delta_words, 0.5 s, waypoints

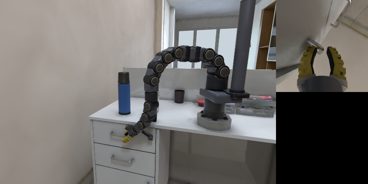R -66 416 811, -53 66 54, -28 46 -84, 26. Camera 1072, 0 21 98, 100 0 0

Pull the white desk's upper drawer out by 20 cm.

R left 1 down 3 away 2 tipaway 0 close 2
